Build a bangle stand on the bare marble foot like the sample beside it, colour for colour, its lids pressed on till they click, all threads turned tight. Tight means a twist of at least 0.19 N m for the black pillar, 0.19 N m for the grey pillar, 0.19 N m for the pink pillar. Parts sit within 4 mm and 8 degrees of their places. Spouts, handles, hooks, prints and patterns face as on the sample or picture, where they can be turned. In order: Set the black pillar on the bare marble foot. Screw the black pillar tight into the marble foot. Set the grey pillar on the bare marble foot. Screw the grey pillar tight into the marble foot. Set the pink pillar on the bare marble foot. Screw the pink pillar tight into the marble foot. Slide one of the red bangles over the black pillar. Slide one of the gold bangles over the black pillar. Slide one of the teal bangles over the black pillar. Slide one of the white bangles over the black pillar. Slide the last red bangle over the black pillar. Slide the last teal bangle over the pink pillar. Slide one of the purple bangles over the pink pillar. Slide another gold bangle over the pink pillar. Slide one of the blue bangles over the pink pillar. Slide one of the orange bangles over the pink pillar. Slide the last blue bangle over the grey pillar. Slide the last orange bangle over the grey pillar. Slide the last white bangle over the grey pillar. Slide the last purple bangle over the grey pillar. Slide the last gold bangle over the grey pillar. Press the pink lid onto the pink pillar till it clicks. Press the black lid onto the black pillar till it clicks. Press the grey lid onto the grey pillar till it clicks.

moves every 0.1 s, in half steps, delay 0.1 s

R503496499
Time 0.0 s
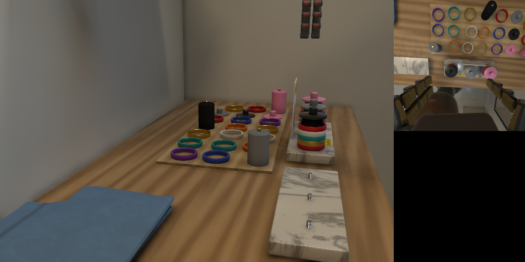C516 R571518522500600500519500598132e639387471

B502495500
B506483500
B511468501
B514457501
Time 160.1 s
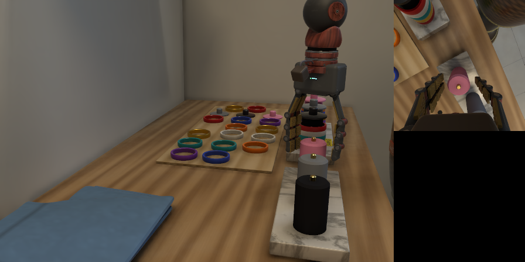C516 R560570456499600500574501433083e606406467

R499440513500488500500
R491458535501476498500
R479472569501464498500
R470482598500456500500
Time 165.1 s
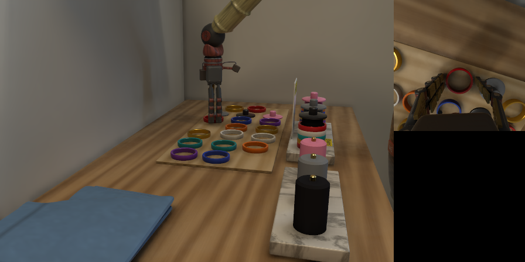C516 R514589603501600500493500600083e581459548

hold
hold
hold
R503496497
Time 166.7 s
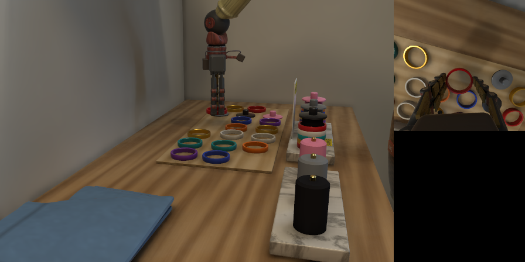C516 R516578586500600500498500600071e583442537

R522472371498506499500
R522474373498506499500
R522474373498506499500
R522474371496506499500
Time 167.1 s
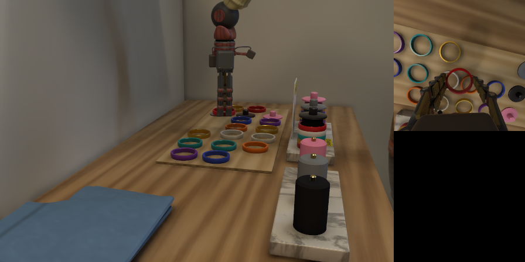C516 R520573559500600501502499600071e586428522

R521472371496506499500
R521472371498506499500
R522474371498506499500
R520474372498506499500
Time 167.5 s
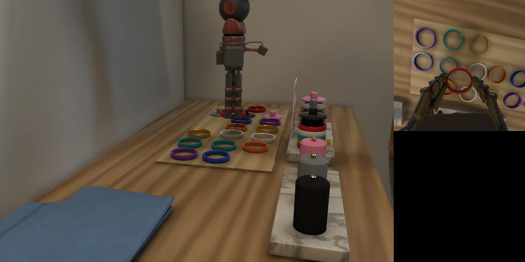C516 R525568532500600501506499600071e590418507

R520472372498506499500
R520474372498506499500
R522474373496506499500
R521472375496506499500
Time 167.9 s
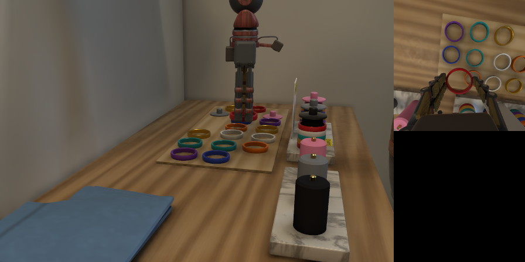C516 R529563504500600501511499599071e594411492

R519472374498506499500
R520474372498506499500
R520478372497504501500
R522482373496504500500
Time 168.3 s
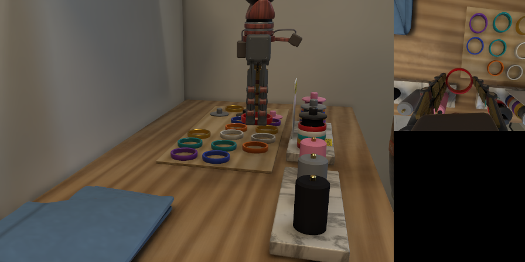C516 R533557477500600501516499599071e600406479

R520486372496506499500
R520490372496506499500
R521494371498506499500
R521494371497506501500
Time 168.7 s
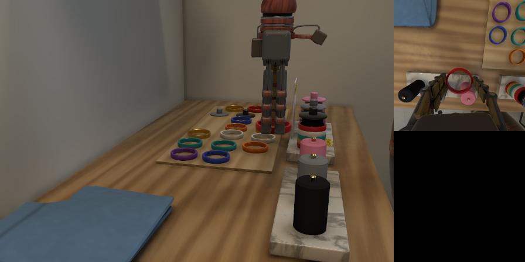C516 R537555449501600501519499598071e603405466

R521496371497506501500
R519498374496506499500
R518502383496506499500
R515506403498506499500
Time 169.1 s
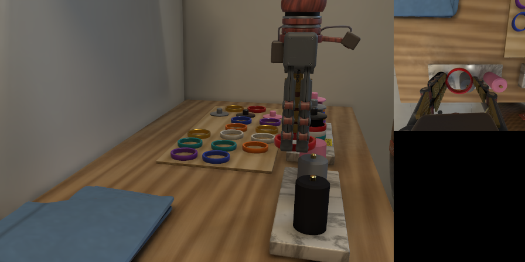C516 R542555422500600501524499597071e604407453

R513508423497506501500
R508506447
R505506470
R503502488498502499500
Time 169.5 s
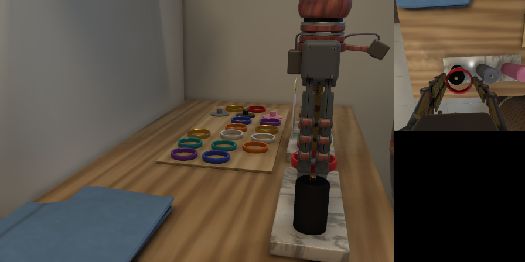C516 R544558405500600501528499596071e604410444

hold
hold
hold
R502496501
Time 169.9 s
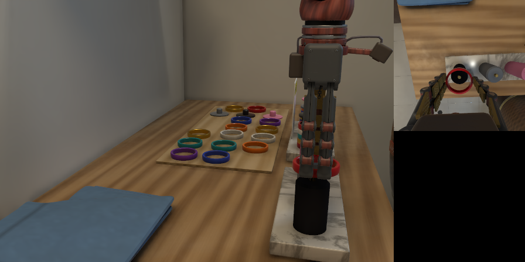C516 R544558403501600500528500596071e604411443

hold
R501496503
R502496505
hold
hold
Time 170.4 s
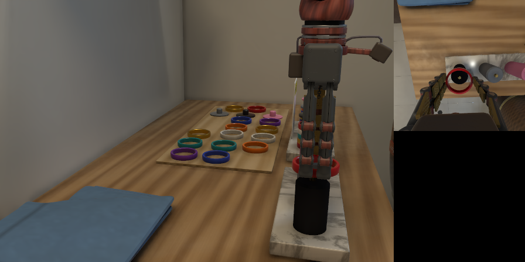C516 R544558403501600500528500596071e604411443

hold
R502508501
R501522503
R501542503
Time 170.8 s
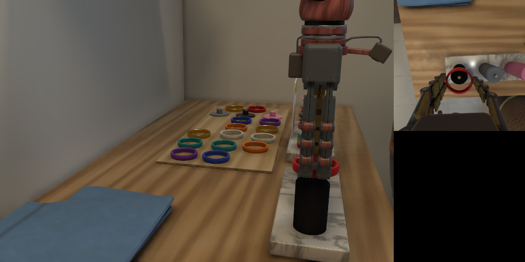C516 R544559403501600500528500596071e603411443

R501554503
R504566501
R504566501
R504556501
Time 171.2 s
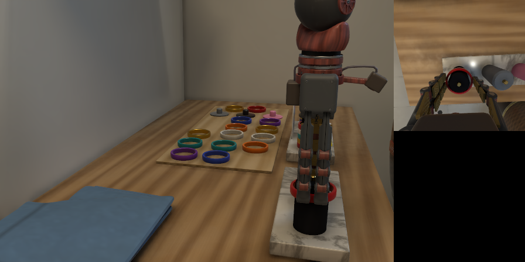C516 R544571403501600500528500596071e598418439

R502540501
R501528503
R503520503
R504514501
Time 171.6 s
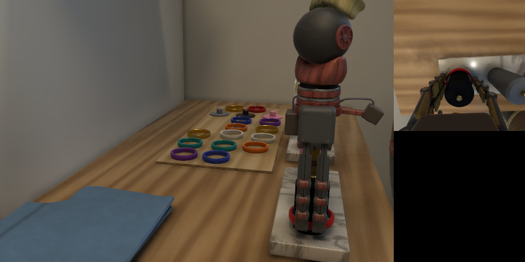C516 R544581403501600500528500596071e594425437

R502510501
hold
hold
hold
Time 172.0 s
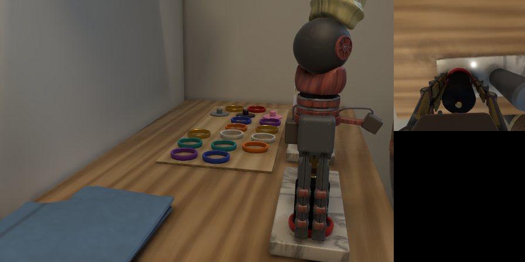C516 R544584403501600500528500596071e593427436

R502498501499500502513
hold
hold
hold
hold
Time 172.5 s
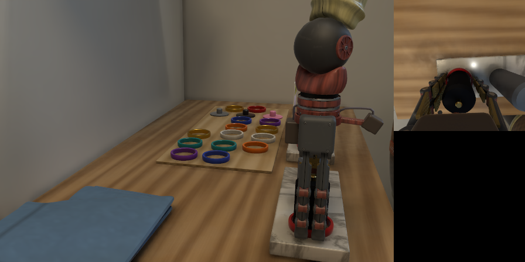C516 R544584403500600500528500596071e593427436

hold
hold
R503494503
R503488503
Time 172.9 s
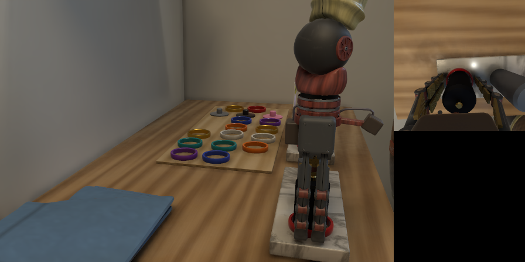C516 R544584403500600500528500596084e593427436

R503476503
R502452501
R502422501
R502406501
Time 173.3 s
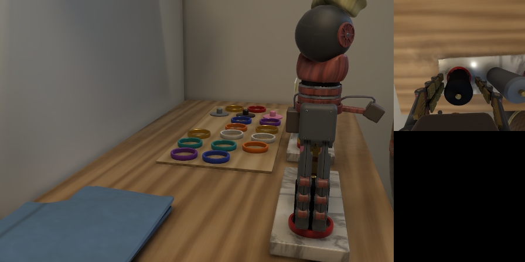C516 R544578403500600500528500596084e595424437

R504410501
R501426509501500498500
R495442519
R489462545
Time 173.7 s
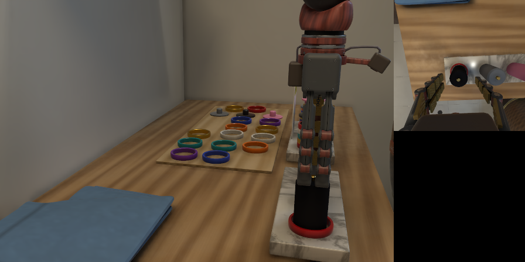C516 R544560404500600499528501596084e602413442

R480474578
R472484605
R468492621
R466498624
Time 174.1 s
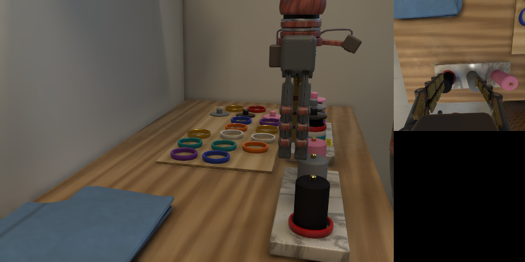C516 R539556422501600499528501596084e603408452

R467502622
R469506623
R468512625
R466518624
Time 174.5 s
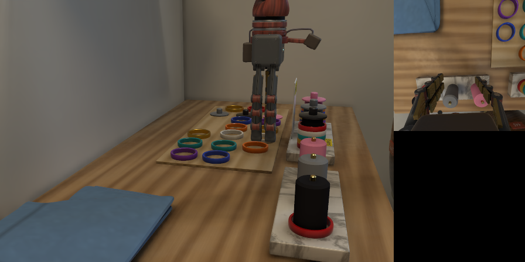C516 R531557448501600499528501596084e599408464

R467522622
R465524622
R465524622
R467524622
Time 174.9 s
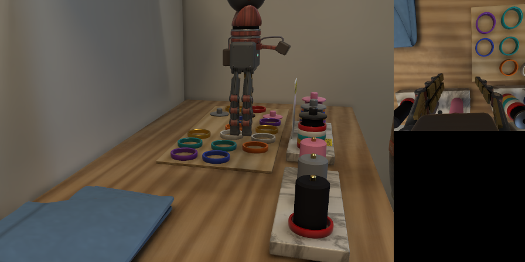C516 R524562474501600498528501596084e592412477

R467526622
R467526622
R465526622
R465524622
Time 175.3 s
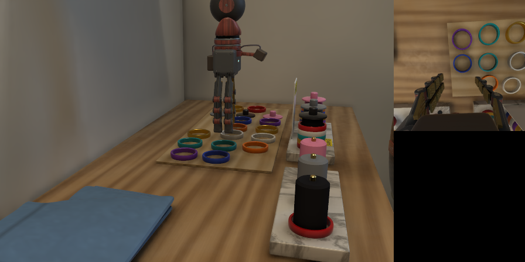C516 R516568500501600498528501596084e586418490

R465524622
R465524622
R468526621
R466526620
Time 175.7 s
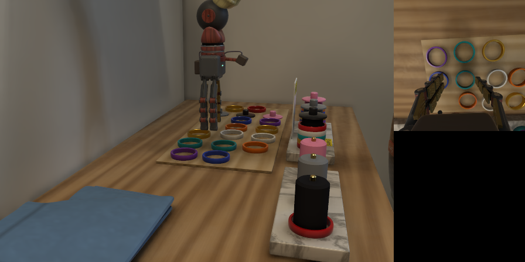C516 R509574526501600498528501596084e580427504

R468524614
R471520600
R479516582
R484512558
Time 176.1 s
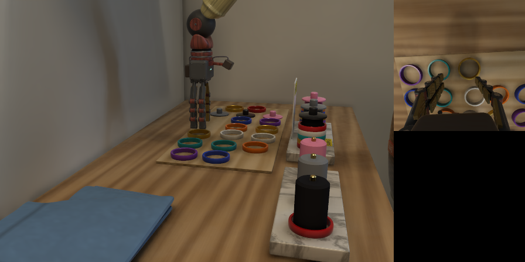C516 R502579549501600498528501596084e575439517

R490506537
R495502519
hold
hold
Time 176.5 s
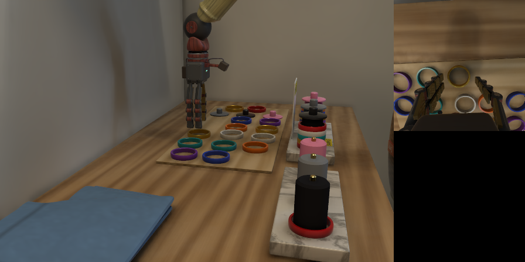C516 R500581557501600499528501596084e574444522

Re489502500
hold
hold
hold
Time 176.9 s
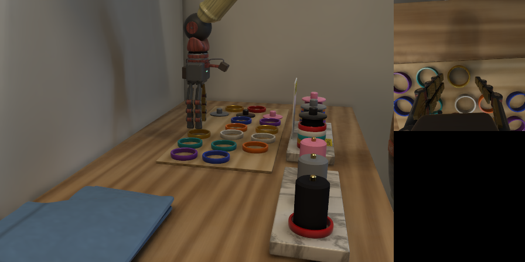C516 R500581556501600499528501596084e573444522

hold
hold
R501496496
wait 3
R503504499
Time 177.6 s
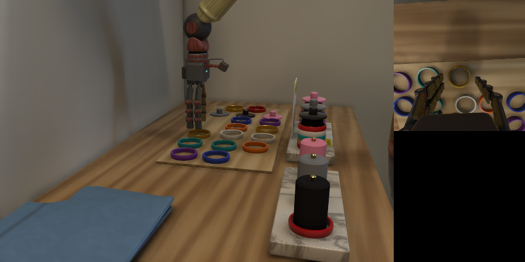C516 R500581556501600499528501596084e573443522

R503514499
R503526499
R501532498
R503528497
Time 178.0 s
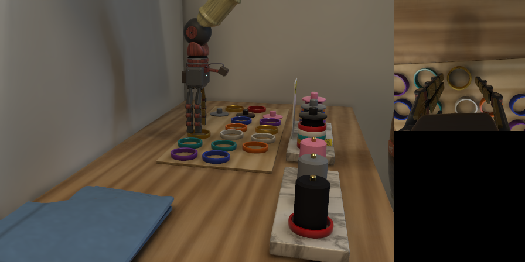C516 R500586556501600499528501596084e572446523

R503514497
R503504499
hold
hold
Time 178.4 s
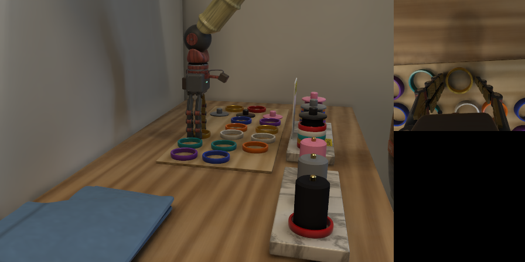C516 R500590556501600499528501596084e571449523

hold
R501496498502500501480
hold
hold
hold
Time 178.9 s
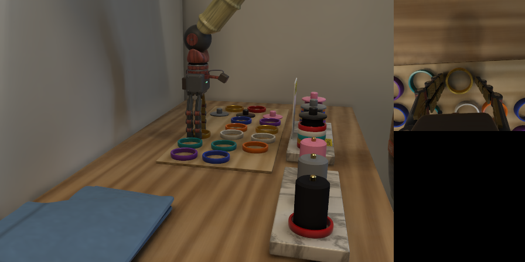C516 R500589556500600500528500596084e571449523

hold
hold
hold
hold
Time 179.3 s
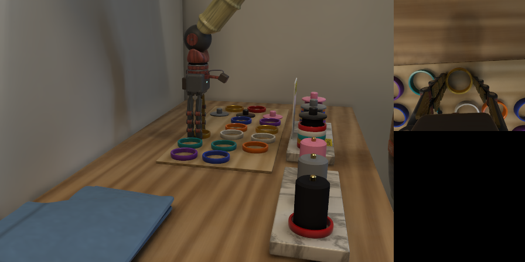C516 R500589556500600500528500596072e571449523

hold
hold
R503488499500500500490
R503474499
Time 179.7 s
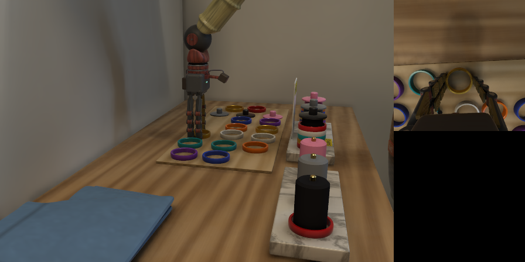C516 R500589556500600500528500596071e571449523

R502460494
R505452487
R511454468
R519464441
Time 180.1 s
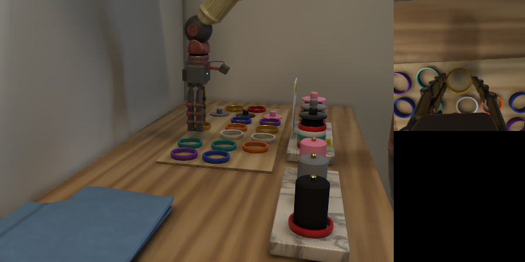C516 R500582554500600500528500596071e573444522

R528472412
R533472388
R537468377
R538468375
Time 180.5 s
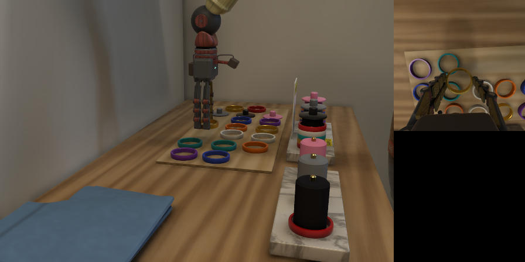C516 R506576535500600501528499596071e577433512

R537468377
R537470377
R537470377
R539468378
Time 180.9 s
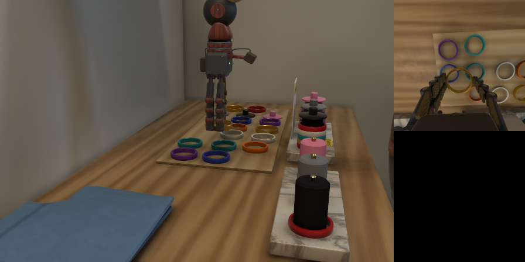C516 R514570508500600501528499596071e582422497

R539468378
R539470378
R537470377
R537468379496500499500
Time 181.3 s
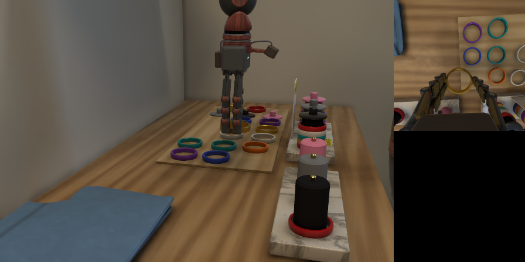C516 R522564481500600501528499596071e589414483

R537468379
R537470377
R538472375
R538478375
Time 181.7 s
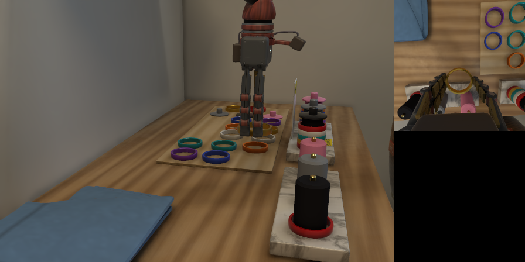C516 R529558455500600501529499596071e596409470

R536482375
R538488375
R537494377
R536500381
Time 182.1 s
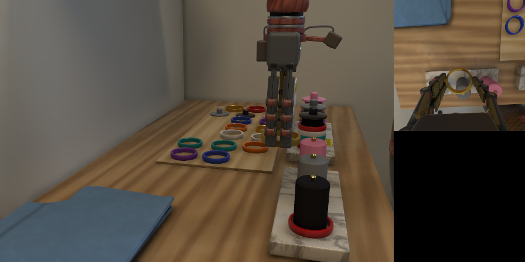C516 R537555428500600501529499596071e602407457

R531504394
R527506414
R520508439
R513508462
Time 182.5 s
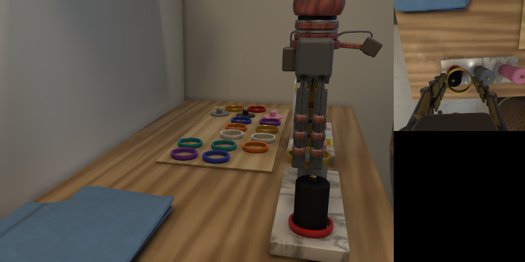C516 R543557407500600501528499596071e604409446

R507504481
R503500493
hold
hold
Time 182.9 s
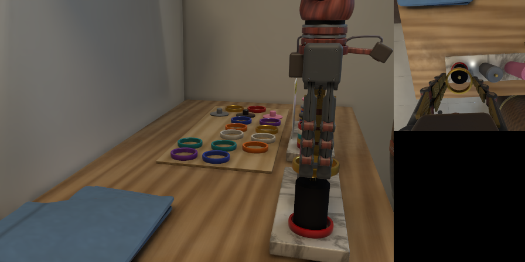C516 R544558403501600500529500596071e604411443

hold
hold
hold
R502496505
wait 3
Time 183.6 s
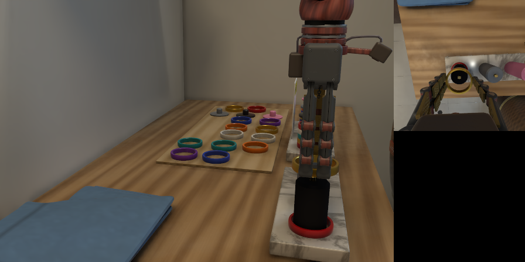C516 R544558403501600500528500596071e604411443

R501510503
R503528503
R503550503
R502564501
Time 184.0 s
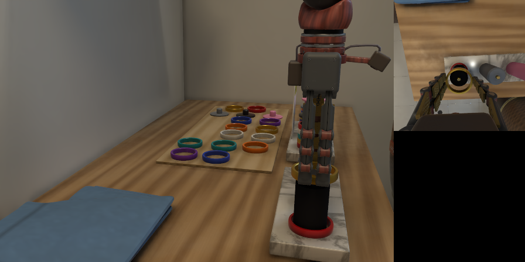C516 R544563403501600500528500596071e602413442

R502566501
R502558501
R503542503
R505528504
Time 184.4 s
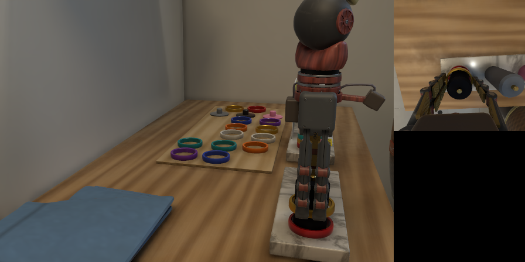C516 R544577403501600500528500596071e596421438

R504516501
R502512501
hold
hold
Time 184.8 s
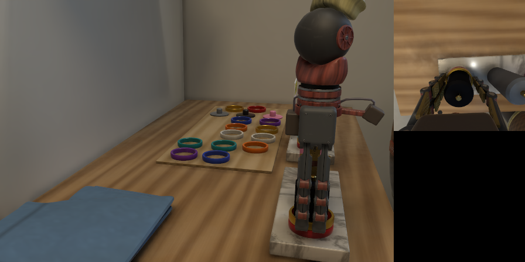C516 R544581403501600500528500596071e594424437

R504498501
hold
R503498503500500500513
hold
hold
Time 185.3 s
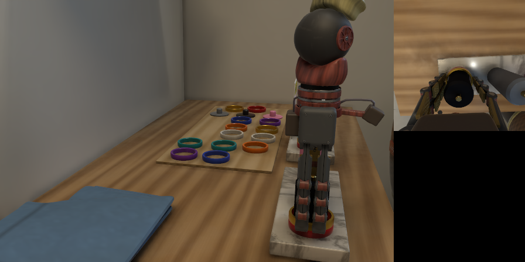C516 R544581403501600500528500596071e594425437

hold
hold
R502496501
R502492501
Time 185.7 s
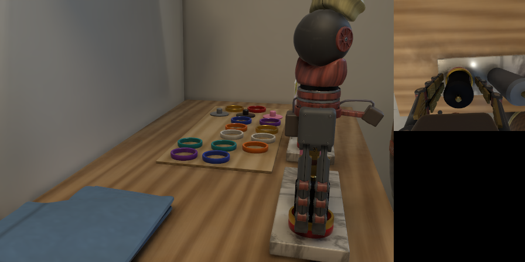C516 R544581404501600500528500596084e594425437

R502480501
R504464501
R504436501
R502414501
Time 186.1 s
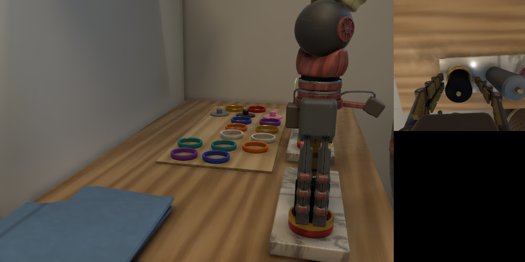C516 R544576403501600500528500596084e595422437

R501412503
R502428507
R496448526
R488462553
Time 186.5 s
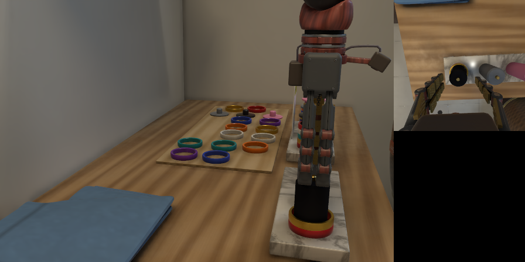C516 R544560404500600500528500596084e602412442

R482476590
R478486616
R475492630
R472496631
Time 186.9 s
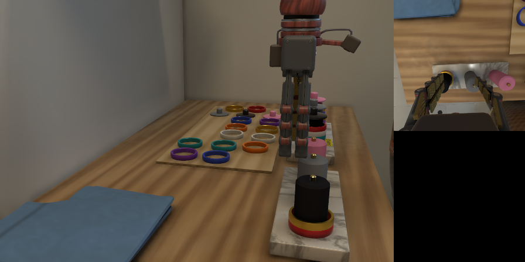C516 R540556424501600499528501596084e603408452

R473502629
R474508627
R474514627
R473522629
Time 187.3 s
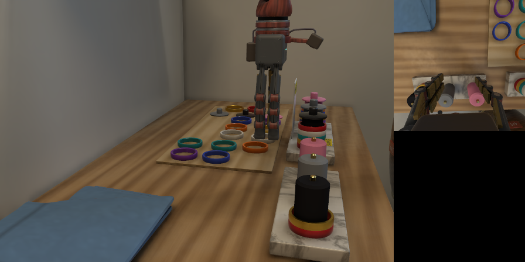C516 R533558455501600499528501596084e599407469

R474530627
R475536625
R475540623
R475540623
